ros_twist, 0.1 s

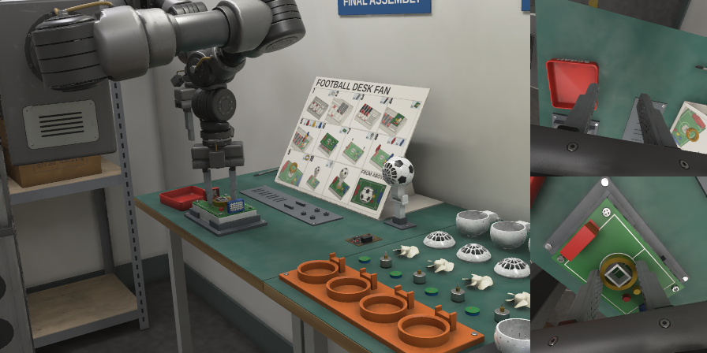R 374 28 54, 0 0 -100, 93 -37 0, 42. L 411 280 152, 0 0 -100, 99 14 0, 46. Base. Camera -32 -1339 469, 34 91 -25, 93 -37 -6

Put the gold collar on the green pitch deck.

right_twist: {linear: {x: 0.000, y: 0.000, z: 0.000}, angular: {x: 0.00, y: 0.00, z: 0.00}}
right_gripper: {position: 0.056}
left_twist: {linear: {x: 0.000, y: 0.000, z: 0.000}, angular: {x: 0.00, y: 0.00, z: 0.00}}
left_gripper: {position: 0.046}
cmd_vel: {linear: {x: 0.000, y: 0.000}, angular: {z: 0.00}}
